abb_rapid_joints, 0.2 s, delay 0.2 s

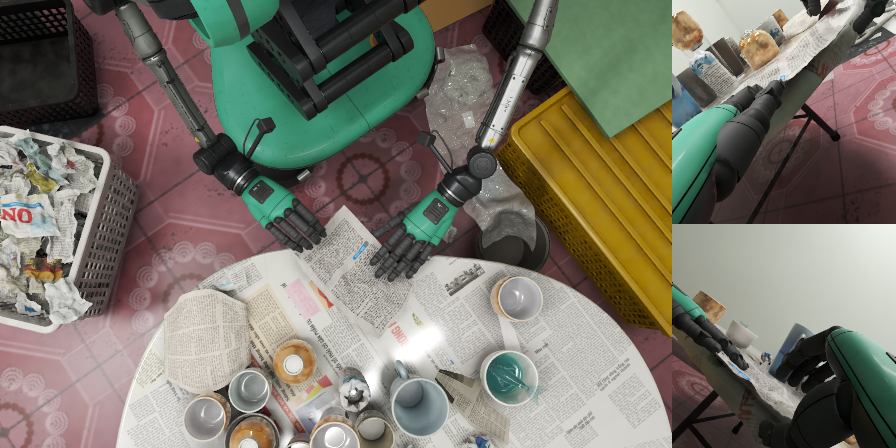R joints -23 12 5 96 -10 45 19, 367 -249 426, 77 18 -61, 60 13 79, 42, tips 15 18 125, 21 76 125, 4 75 125, -12 75 122, -28 78 109. L joints 56 17 -79 64 -54 20 85, 470 -113 349, 4 -42 -91, -25 88 -41, 29, tips 55 -104 74, 27 -143 97, 5 -154 102, -18 -145 97, -40 -123 85. Torso joints 38. Camera 495 -291 1375, -12 9 -99, 58 81 0
T_ROB_R: MoveAbsJ [-23.0,11.7,5.2,95.9,-10.3,45.0,19.0], vmax, fine, tool0;
T_ROB_R: g_MoveTo 42.1;
T_ROB_R: Set_thumb [15.3,18.4,124.7];
T_ROB_R: Set_index [20.8,75.6,125.2];
T_ROB_R: Set_middle [4.2,75.4,125.1];
T_ROB_R: Set_ring [-12.3,75.3,121.7];
T_ROB_R: Set_little [-27.6,77.8,109.2];
T_ROB_L: MoveAbsJ [56.2,16.9,-78.6,64.2,-53.8,19.6,85.4], vmax, fine, tool0;
T_ROB_L: g_MoveTo 29.4;
T_ROB_L: Set_thumb [55.1,-104.1,74.3];
T_ROB_L: Set_index [26.6,-143.3,96.7];
T_ROB_L: Set_middle [4.8,-153.6,101.6];
T_ROB_L: Set_ring [-17.8,-145.1,97.0];
T_ROB_L: Set_little [-39.7,-122.7,85.0];
Set_torso [37.6];

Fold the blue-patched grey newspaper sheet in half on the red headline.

T_ROB_R: MoveAbsJ [-19.8,9.9,2.3,93.5,-4.8,43.1,12.2], vmax, fine, tool0;
T_ROB_R: g_MoveTo 25.7;
T_ROB_R: Set_thumb [15.4,27.3,124.7];
T_ROB_R: Set_index [20.8,67.8,125.2];
T_ROB_R: Set_middle [4.2,66.6,125.1];
T_ROB_R: Set_ring [-12.3,66.7,121.7];
T_ROB_R: Set_little [-27.6,69.0,109.2];
T_ROB_L: MoveAbsJ [55.9,16.3,-78.2,62.9,-53.7,20.1,84.8], vmax, fine, tool0;
T_ROB_L: g_MoveTo 29.8;
T_ROB_L: Set_thumb [54.9,-104.7,74.3];
T_ROB_L: Set_index [26.5,-143.5,96.6];
T_ROB_L: Set_middle [4.8,-153.4,101.8];
T_ROB_L: Set_ring [-17.8,-142.2,100.0];
T_ROB_L: Set_little [-39.7,-123.3,84.6];
